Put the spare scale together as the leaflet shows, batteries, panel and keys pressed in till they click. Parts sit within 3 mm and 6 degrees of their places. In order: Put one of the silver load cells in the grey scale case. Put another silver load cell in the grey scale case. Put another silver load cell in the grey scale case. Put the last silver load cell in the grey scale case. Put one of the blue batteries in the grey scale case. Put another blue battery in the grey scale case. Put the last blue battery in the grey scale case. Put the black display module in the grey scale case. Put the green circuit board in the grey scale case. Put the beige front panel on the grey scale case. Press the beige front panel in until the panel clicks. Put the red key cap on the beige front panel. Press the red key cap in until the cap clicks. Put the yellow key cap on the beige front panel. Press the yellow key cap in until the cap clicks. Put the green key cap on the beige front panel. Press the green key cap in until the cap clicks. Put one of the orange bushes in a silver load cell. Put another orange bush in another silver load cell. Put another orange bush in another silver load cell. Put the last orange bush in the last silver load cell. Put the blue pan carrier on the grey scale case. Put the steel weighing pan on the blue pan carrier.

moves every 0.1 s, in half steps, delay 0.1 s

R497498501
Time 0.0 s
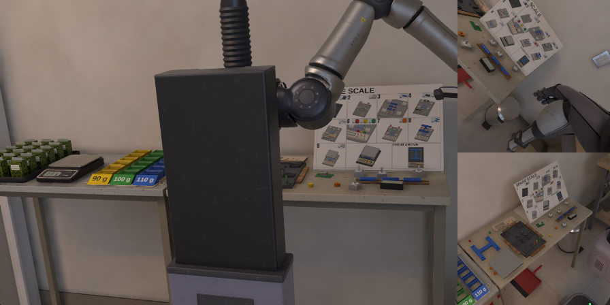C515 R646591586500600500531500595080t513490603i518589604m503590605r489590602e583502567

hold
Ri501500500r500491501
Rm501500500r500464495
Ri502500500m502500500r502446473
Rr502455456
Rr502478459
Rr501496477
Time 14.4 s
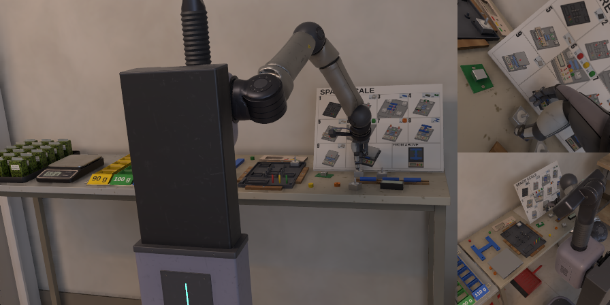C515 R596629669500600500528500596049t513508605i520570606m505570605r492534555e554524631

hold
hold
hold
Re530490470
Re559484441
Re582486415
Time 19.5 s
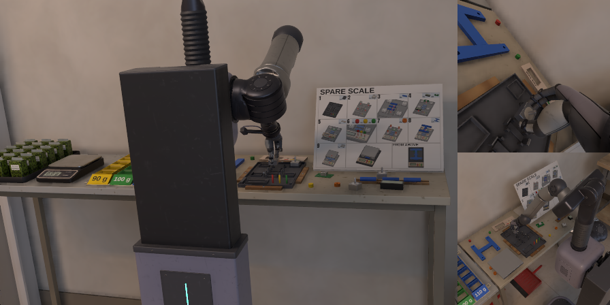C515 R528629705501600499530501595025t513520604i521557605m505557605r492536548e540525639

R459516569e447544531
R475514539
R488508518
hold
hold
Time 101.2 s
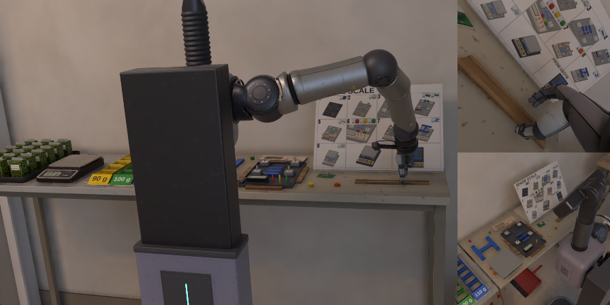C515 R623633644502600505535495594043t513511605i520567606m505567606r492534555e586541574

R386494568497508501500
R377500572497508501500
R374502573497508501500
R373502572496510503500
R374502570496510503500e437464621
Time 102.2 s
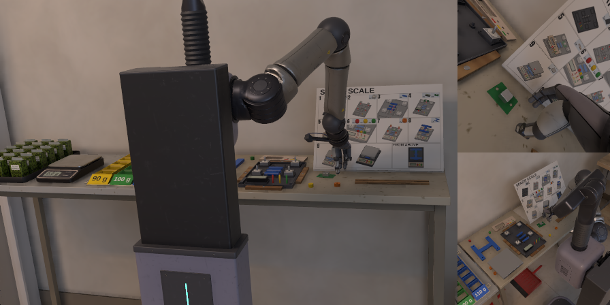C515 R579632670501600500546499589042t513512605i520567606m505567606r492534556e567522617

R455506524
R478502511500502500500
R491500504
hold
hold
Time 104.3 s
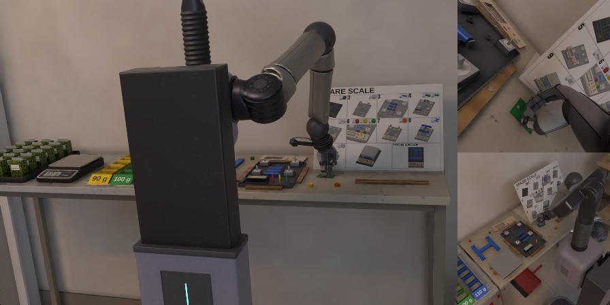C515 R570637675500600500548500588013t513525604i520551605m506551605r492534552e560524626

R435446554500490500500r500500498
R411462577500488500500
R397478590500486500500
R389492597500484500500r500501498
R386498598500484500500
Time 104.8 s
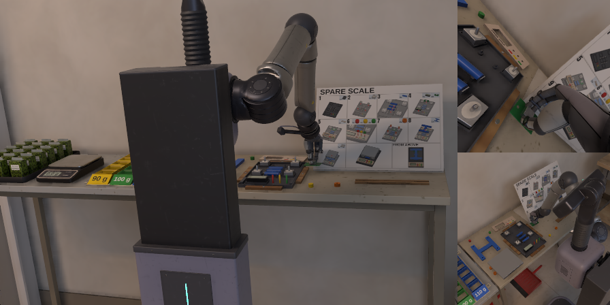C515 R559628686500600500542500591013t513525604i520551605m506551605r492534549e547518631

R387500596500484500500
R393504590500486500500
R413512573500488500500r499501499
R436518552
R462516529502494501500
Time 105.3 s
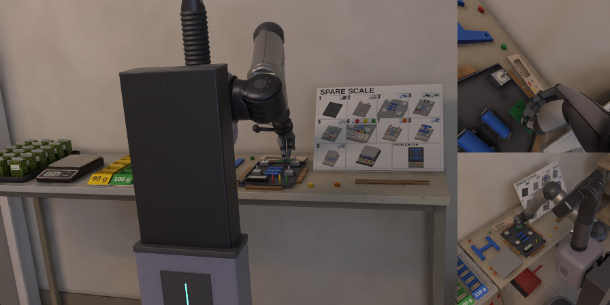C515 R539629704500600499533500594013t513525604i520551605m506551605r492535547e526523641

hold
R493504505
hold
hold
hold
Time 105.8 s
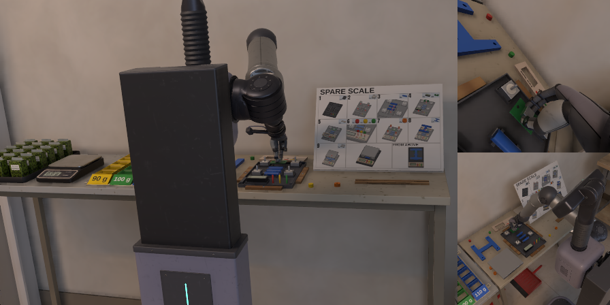C515 R534631708500600500531500595013t513525604i520551605m506551605r491536547e522526643

hold
hold
R501498498
R502498496
hold
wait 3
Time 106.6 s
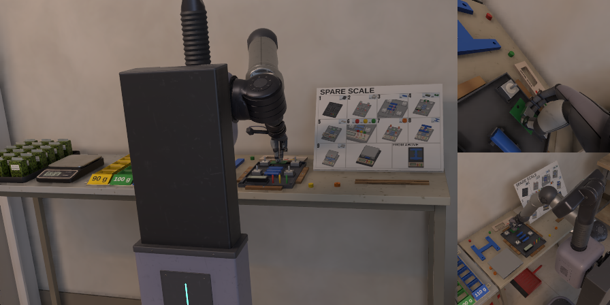C515 R534631708500600500531500595013t513525604i520551605m506551605r491536547e523526643

R500500500
R502504501
R502508501
R500512500
R501514498
R498512499
R498508499
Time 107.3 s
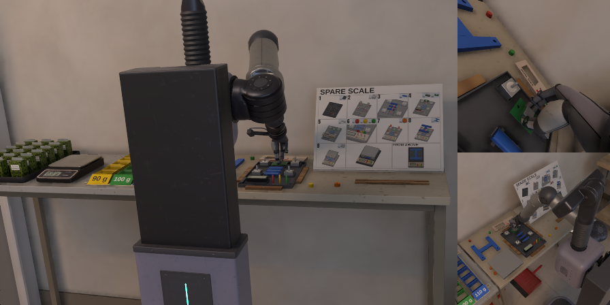C515 R535633708500600500531500595013t513525604i520551605m506551605r491536547e523528644

hold
hold
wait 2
R498500499t501507498i500497499m499497499
R498502499t500499500i500499500m500499500
Rt500498500i500502500m500502500
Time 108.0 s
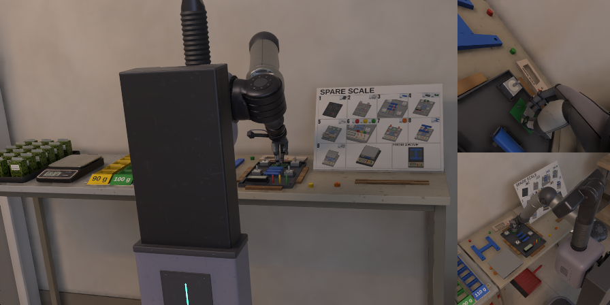C515 R535634708500600500531500595014t513525604i520552605m505552605r491536547e524529644

Rt500497500i500503500m501503500
R499490497t500497500i500504500m500504500
R499476497t500493500i500509500m500508500r500499502
R498454499t500485500i500516500m500516500r501498505
R498436499t500480500i500522500m500521500r501498506
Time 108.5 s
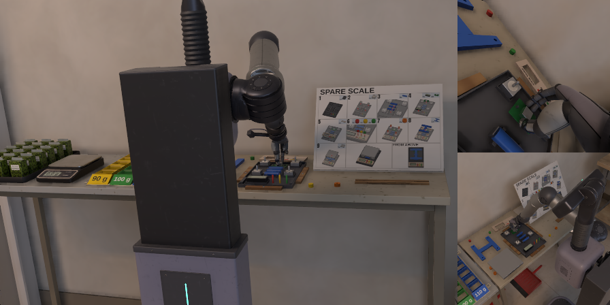C515 R535633708500600500531500595026t513519604i520558606m506558605r491536548e524528644

R498424499t500484500r501499505
R498422499r500500504
R498442499r500500503
hold
R500486500
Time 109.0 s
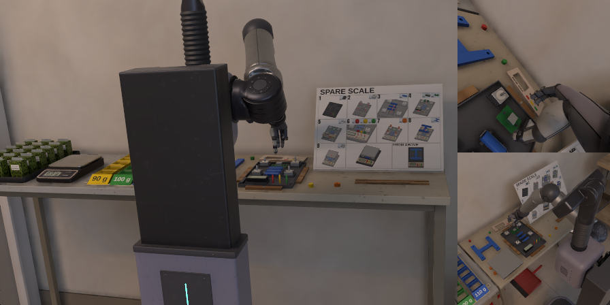C515 R535620708500600500531500595064t513501604i520578606m506577605r492534555e520519639

hold
hold
hold
hold
B501506500
B502517500
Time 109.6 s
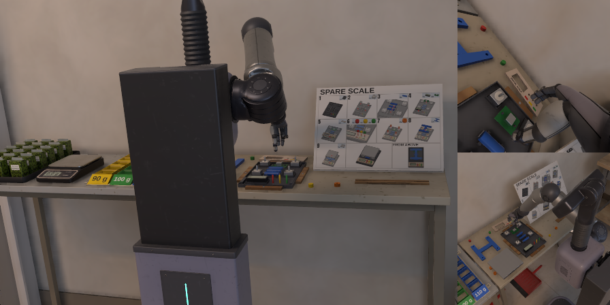C515 R535619708500600500531500595064t513501604i520578606m506577605r492534555e519518639

R496498500 B505531500
B507543500
B508553500
B509559500
B510563500
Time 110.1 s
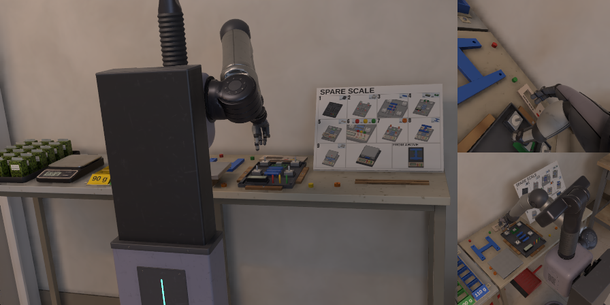C515 R516619717500600500531500595064t513501604i520578606m506577605r492534555e503518646

B510565500
B510564500
B510560500
B509554500
B507545500
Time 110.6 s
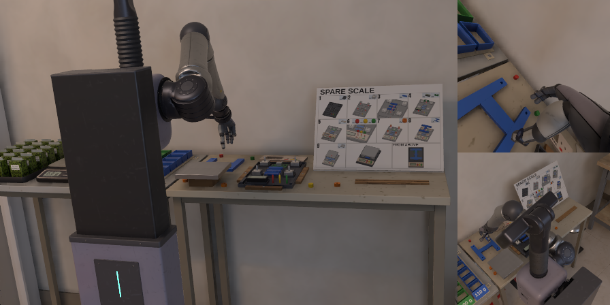C515 R486619732500600500531500595064t513501604i520578606m506577605r492534555e474518661

B505534500
B503521500
B501509500
hold
hold
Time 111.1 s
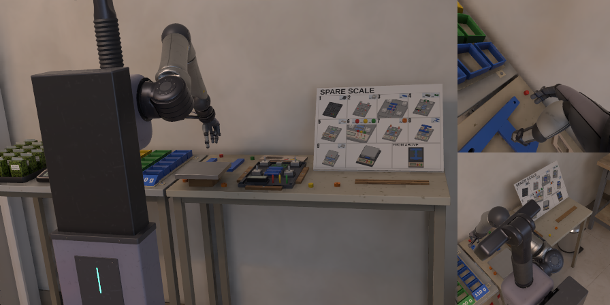C515 R474619738500600500531500595064t513501604i520578606m506577605r492534555e459518668

hold
hold
hold
hold
hold
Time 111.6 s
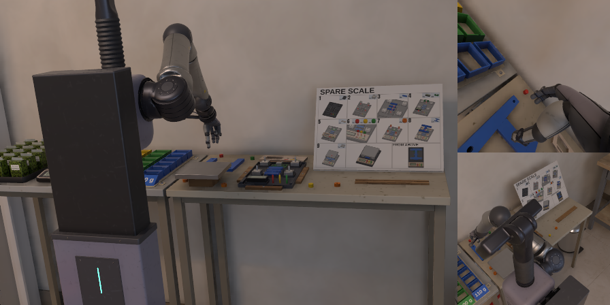C515 R475619738500600500531500595064t513501604i520578606m506577605r492534555e460518668

R522496498511500497500t500497500i500503500m499504500
R546492500522500493500
R571492499533500488500t500498500
R588494502542500486500m500501500
R595496501547500484500
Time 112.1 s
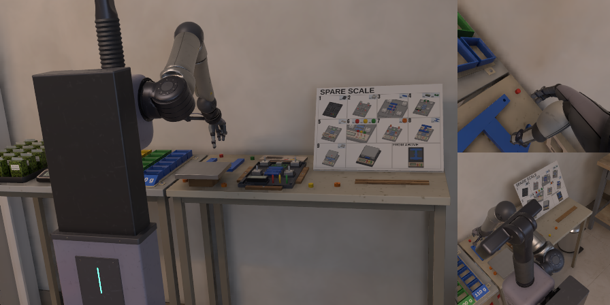C515 R482618738504599511530488595070t512498604i520581606m505581605r492534555e469518667

R598498500549500485500
R599500501549500485500
R599502501549500485500
R599502501549500485500
R599504501549500485500
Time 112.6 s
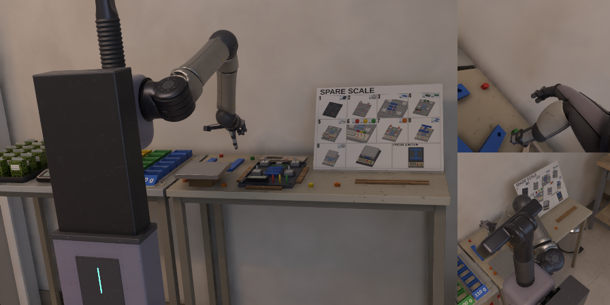C515 R502618740513590542528456586070t512498604i520581606m505581605r492534555e494525662

R598512503549500485500
R592522502547500484500
R573534499539500487500
R551540498531500489500
R526532498
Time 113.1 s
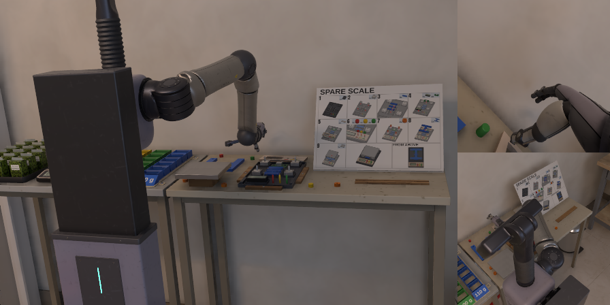C515 R521622741521572567522430568070t512498604i520581606m505581605r492534555e506541658

hold
R503506499
hold
R498500499501500498500
hold
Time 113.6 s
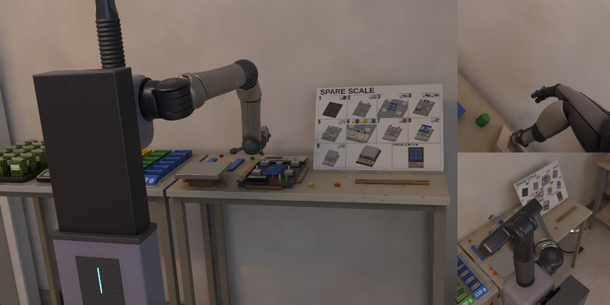C515 R523625741523567571521426564070t512498604i520581606m505581605r492534555e507548659

hold
R501502514
R505506528
R507510533
R506512531
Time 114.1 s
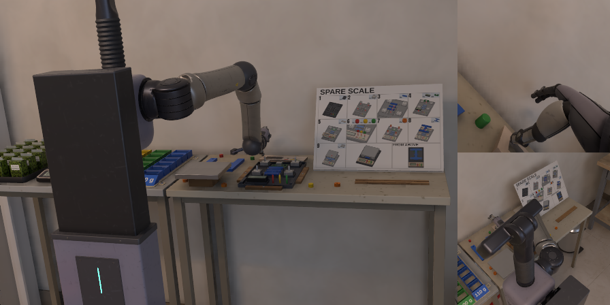C515 R524626744523567571520425564070t512498604i520581606m505581605r492534555e507550660

R503514520
R501514510
R500510504
R498506504
R499504506
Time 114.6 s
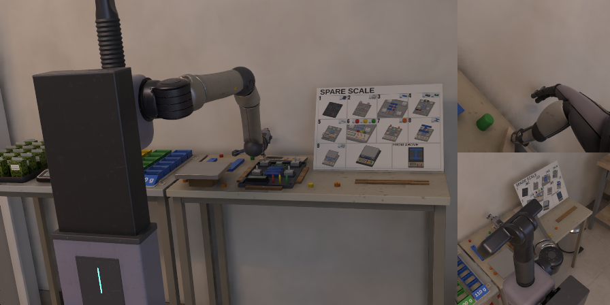C515 R525628747523567571520425563069t513499605i520581606m505581605r492534555e505554662

R501504510t500498500
R504504514t500497500
R503504515
R503504515t500496500
R501504514t500495499
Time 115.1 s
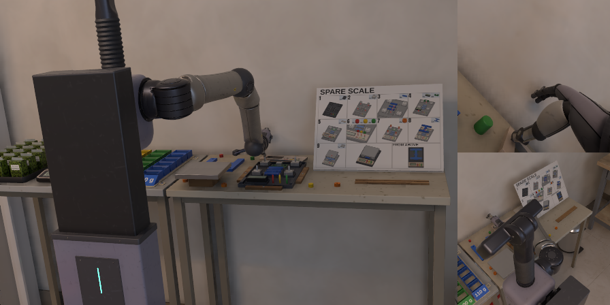C515 R525628749523567571520426564068t513500605i520581606m505581605r492534555e504555662

R501504510
R500502504t500495499
R500492500
R497482496t500495499
R497482496
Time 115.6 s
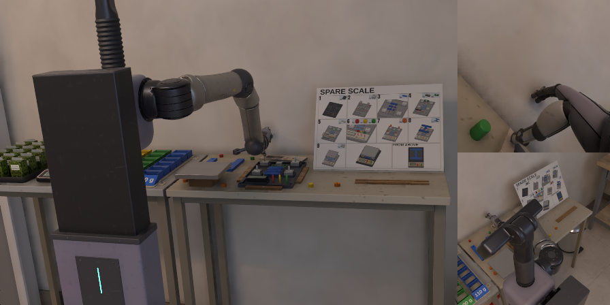C515 R526628750523567571520426564070t512498605i520581606m505581605r492534555e504556663

R497484496t500498499
Rt500502500
hold
hold
Rt500502501
hold
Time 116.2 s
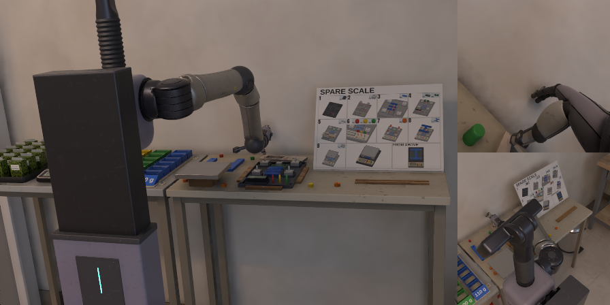C515 R526626750523567571520426564071t512497604i520581606m505581605r492534555e504553662

R496496498
R496496500
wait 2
R509492491488504505500t500502500i500497500m500497500
R518488483475508512500t500505500i499498500m500496500
R530486473465510515500t501525500i499488501m500487499r500500498
R532488470459510517500t500504500i500498500m500497500r499500500
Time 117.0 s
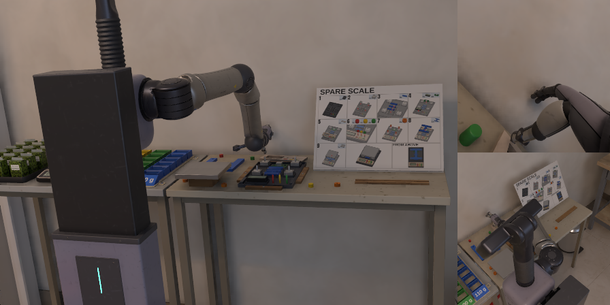C515 R527625749523570567523429567066t513500605i520579606m505579605r492534555e505551662

R535492469458510518500t501521498i499488500m500490499r500500498
R535494469457510520500t500488499i500505499m500506501r500500501
R535496469457510520500
R535498469456510519500i501507499
R535504469456512519500
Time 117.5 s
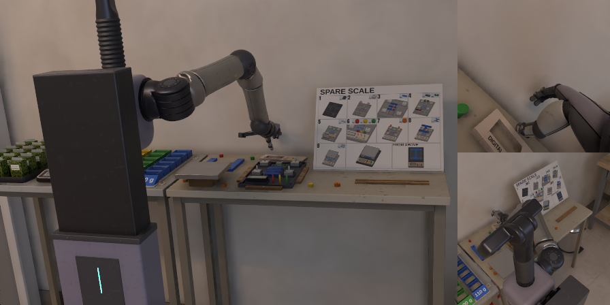C515 R534625743516588544535453581054t513508605i519575606m505575606r492534555e506540658

R534510471457512517500
R533522472457512517500
R531530476458510518500
R524540481461510518500
R517542486467508514500
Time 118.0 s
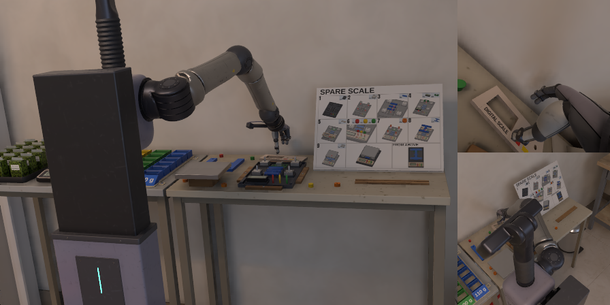C515 R540628736506599515546484587064t513501605i520577605m505577606r492534555e504538660

R506532492477506508500
hold
hold
hold
hold
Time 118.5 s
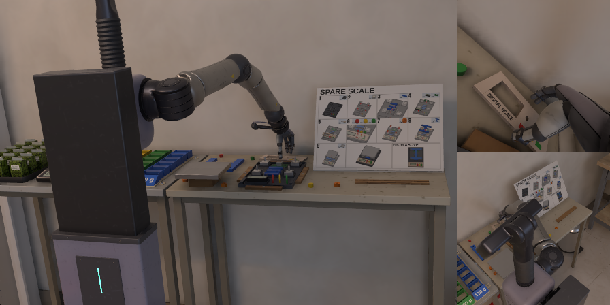C515 R543634734500600500550500587064t513501605i520577605m505577606r492534555e502544663

hold
R499508497
R499518497
R499522497
R501518498
hold
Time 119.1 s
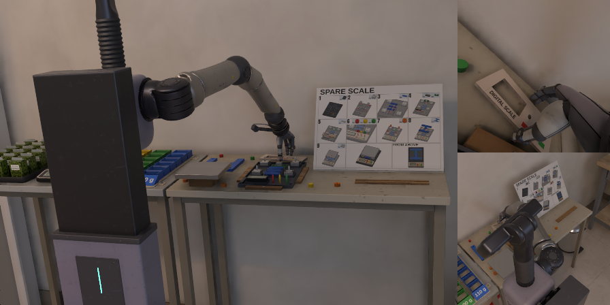C515 R543636734500600500550500587064t513501605i520577605m505577606r492534555e502546663

R498504499
hold
hold
R498502499499500502500t500504500i500495500m500496500
R498504499i500494500m500495500
Rt500504500i500494500
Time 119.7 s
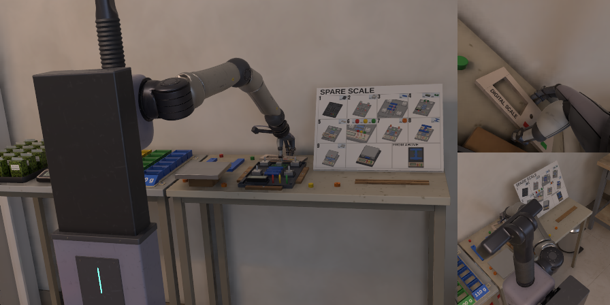C515 R543637734501600500550499587063t513502605i520576605m505577605r492534555e503547663

Rt500504500i500495500m500495500
Rt499504500m500495500
R496498495t499500500i500499500m500495500
R495478493m500498500
R494452486500498500500t500507500i499496500m500498500
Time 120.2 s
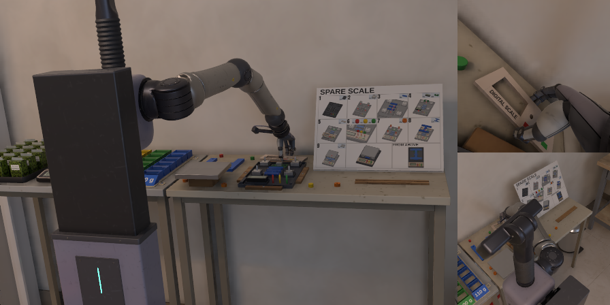C515 R543637734500600500550500587054t512505605i520571605m505572605r492534555e503548663

R487426461500496500500t501514499i499493500m500496499r500500497
R479414430500492500500t502519499i499490500m500493499
R468428394500490500500
R462448373500490500500t501518498i499488499m500491499r500500498
R456472358500488500500r500500498
